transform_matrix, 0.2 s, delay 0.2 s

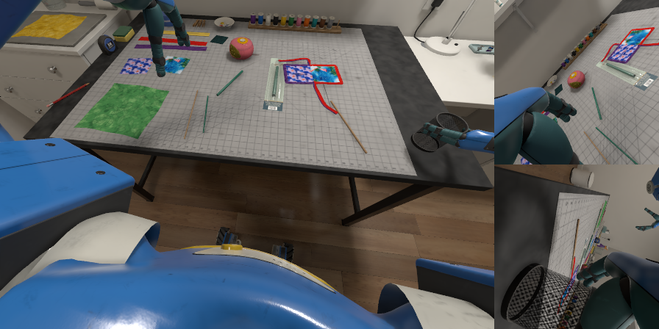R 601 -481 876, 87 17 -47, -19 98 0, 96, tips 15 -12 123, 21 106 124, 4 106 126. L 467 261 1074, 0 0 -100, -100 0 0, 96, tips 15 12 123, 21 -106 124, 4 -106 125. Base. Camera 118 14 1291, 48 12 -87, 23 -97 0
right matrix: -0.462 -0.193 0.866 0.601 -0.087 0.981 0.173 -0.481 -0.883 0.005 -0.470 0.876; gripper: 0.096; thumb: 0.015 -0.012 0.123; index: 0.021 0.106 0.124; middle: 0.004 0.106 0.126
left matrix: 0.000 -1.000 -0.003 0.467 -1.000 0.000 0.000 0.261 0.000 0.003 -1.000 1.074; gripper: 0.096; thumb: 0.015 0.012 0.123; index: 0.021 -0.106 0.124; middle: 0.004 -0.106 0.125
base: 0.000 0.000 0.000

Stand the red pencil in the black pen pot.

right matrix: -0.461 -0.195 0.866 0.575 -0.086 0.981 0.174 -0.487 -0.883 0.006 -0.469 0.969; thumb: 0.016 -0.012 0.123; index: 0.021 0.105 0.124
left matrix: 0.000 -1.000 -0.001 0.466 -1.000 0.000 -0.001 0.261 0.001 0.001 -1.000 1.075
